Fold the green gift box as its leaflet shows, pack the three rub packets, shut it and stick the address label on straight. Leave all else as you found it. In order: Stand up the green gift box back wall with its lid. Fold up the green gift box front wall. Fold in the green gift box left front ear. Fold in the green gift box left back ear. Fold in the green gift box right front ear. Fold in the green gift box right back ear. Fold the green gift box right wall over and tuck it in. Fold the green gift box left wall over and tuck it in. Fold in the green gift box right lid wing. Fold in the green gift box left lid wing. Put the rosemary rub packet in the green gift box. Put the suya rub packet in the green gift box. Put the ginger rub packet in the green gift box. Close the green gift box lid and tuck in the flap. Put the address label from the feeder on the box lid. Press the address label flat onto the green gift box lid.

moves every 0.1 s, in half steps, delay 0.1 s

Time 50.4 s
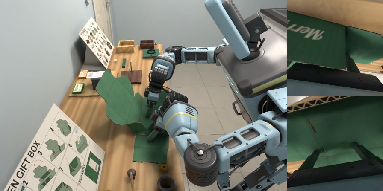C534 R505683487475597504489501401109e544638556 L504680441448585507487501401060e540638360

R500498500 L484542501499500494500
R509466507499490494460 L488546499
R523434523499476494460
R531430532499468492460 L488546499
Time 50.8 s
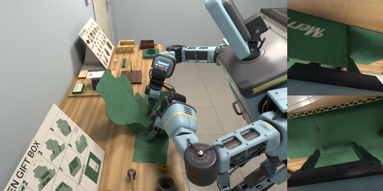C534 R507678488477597502494501400094e544636557 L503681441450586508487501401059e540638360

R530442530499464492473
R526456528501464493467
R525468527502464494500
R522476524504464495500e519478528
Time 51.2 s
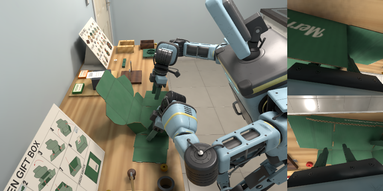C534 R515665495482598496521500402040e549630566 L503681441450586508487501401059e540638360

R520482523504464495500
R520486520504464495500
R520490520504464495500
R521492519504462495500
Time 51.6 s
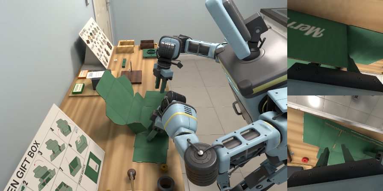C534 R521660499486599494548501412040e553627571 L503681441450586507487501401059e540638360

R522496517502464497500
R522500514502464497490
R524502511501464496500
R525504510501464496500
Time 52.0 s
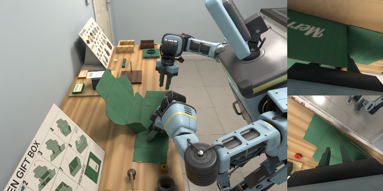C534 R528659503490599492571501429030e557626576 L503681441450586507487501401059e540638360

R527508508502464497500
R528510506502464497500
R529512505500464497500
R529512505500464497500
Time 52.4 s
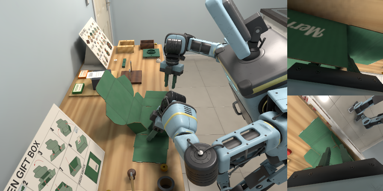C534 R535660504494599491587500452030e560627579 L503681441450586507487501401059e540638360

R529512505501464498500
R530512503501464498500
R530512503501462496500e511498509
R520530503501472496500
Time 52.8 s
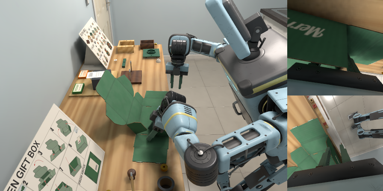C534 R544662505498599490598499478030e563629581 L503681441450586507487501401059e540638360

R505558504501488498500
R483570502500498500504
R459556504
R444534494500500500520
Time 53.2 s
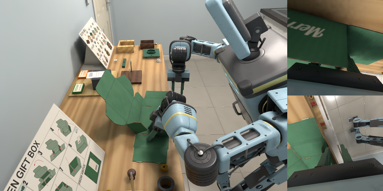C534 R544673506500599490599499487034e566633583 L503681441450586507487501401059e540638360

R437516477
R446508453501500498520
R462506435505500496500
R479502426510500497495
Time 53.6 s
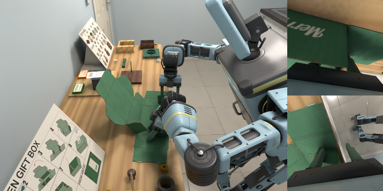C534 R534676499500600491599498487067e559636577 L503681441450586507487501401059e540638360

R497502422514500498500e432492415
R503504434514500498473e446490426 Le502512501
R503504454
R502502474
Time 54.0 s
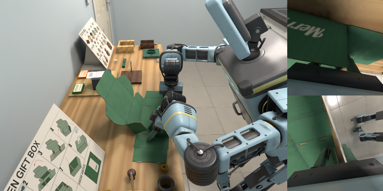C534 R534676484501600500599499487041e545635559 L503681441450586507487501401059e540637361

hold
hold
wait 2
R493504499
R492506501
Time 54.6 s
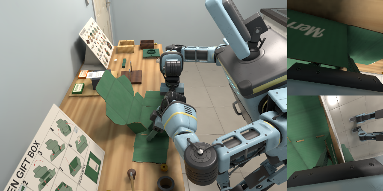C534 R535675482501600500599499487040e543635556 L503681441450586507487501401059e540637360

hold
hold
hold
R486504499501500498478
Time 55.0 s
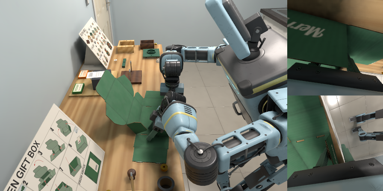C534 R534676482501600500599499487040e543635556 L503681441450586507487501401059e540637360

R480504497501500498467
R484504498
hold
hold
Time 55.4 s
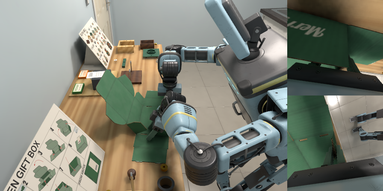C534 R532676482502600501599498486011e543635555 L503681441450586508487501401059e540637360

hold
R500504497500498500496
R500496497500498500524
R502458494e494452501
R500418497497498500493e495426504
R477420520488498503500 L490546497
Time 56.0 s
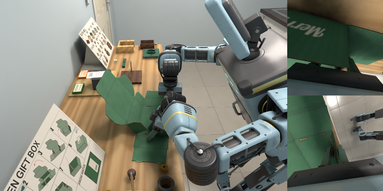C534 R533672481502600501599498486028e542631555 L503681441450586508487501401059e540637360

R456448547478500503500
R450474568471500505500
R456494577468500508500
R459502582468500508500
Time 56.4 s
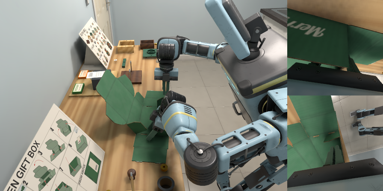C534 R526659490499599486599499487004e549626567 L503681441450586508487501401059e540637360

R459502582469500507500
R448504576471500508500
R434508565477500507500e550508536
R417510545484502505500
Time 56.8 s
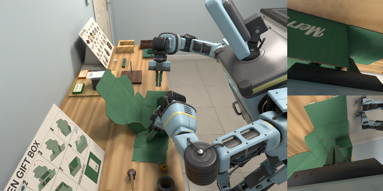C534 R518659507493592463599503487004e567631584 L503681441450586508487501401059e540637360

R405512528492502504500
R401514517495500504500
R399512516496500505500
R399514516496502505500
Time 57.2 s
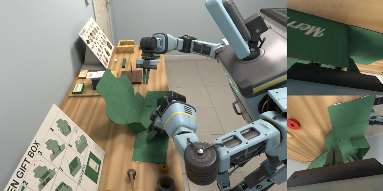C534 R500660514489588454599505486004e565633582 L503681441450586508487501401059e540637360

R406518513498502503500e455498460
R439544503499502504500
R476568492501502508500
R505574484501502511500
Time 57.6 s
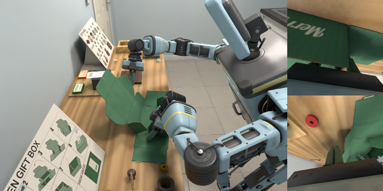C534 R483665517486586452599508485004e557635575 L503681441450586508487501401059e540637360

R522562482503504512500
R538542484504506518500
R551520484504506521500
R551496484504506524500
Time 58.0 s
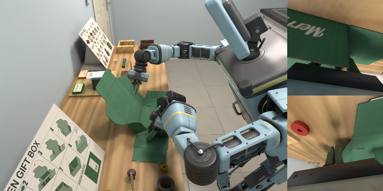C534 R488677514475585454597519482003e564641580 L503681441450586508487501401059e540637360

R547490478510506523500
R538486464519506515500
R529482449525506504500
R518488451529506489500e438484459
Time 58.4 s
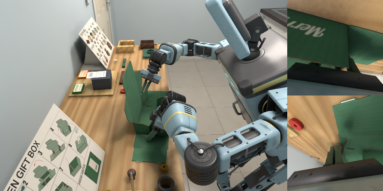C534 R499674510458583463591537480004e572639586 L503681441450586508487501401059e540637360

R509496456529504482500
R502502458532504482500
R499506456532506485500
R492510448532506492500
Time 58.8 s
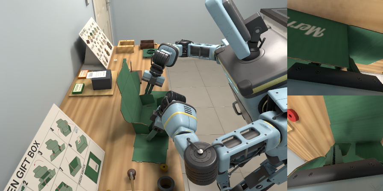C534 R503672500465592484593532485004e557636575 L503681441450586508487501401059e540637360

R484518442527504501500
R468530443518502509500
R460530451509502512500
R490486474503500502500
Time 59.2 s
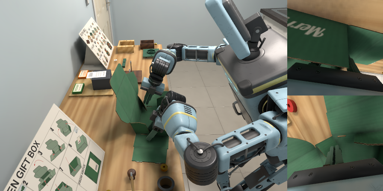C534 R501675489465593504593536488004e544635558 L503681441450586508487501401059e540637360

R518436499499500494500
R507414523499500492500e502448514
R478422541500500490500
R443454557
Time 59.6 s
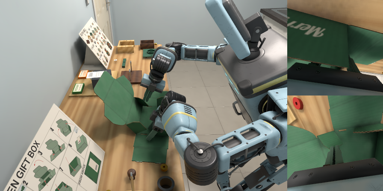C534 R501664488465594505593535488004e543630556 L503681441450586508487501401059e540637360

R425488561499500494500
R445502541500500497500
R476504514
hold
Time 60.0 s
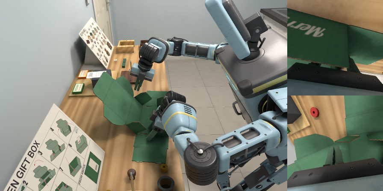C534 R490658498469595504594531488004e544626559 L503681441450586508487501401059e540637360

hold
hold
hold
R494506498
hold
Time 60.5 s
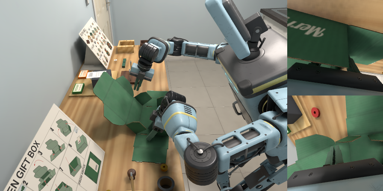C534 R490658498469595504594532488004e544626559 L503681441450586508487501401059e540637360

hold
hold
R488528503499502494500
R485550506499502489500
R488546506499502492500
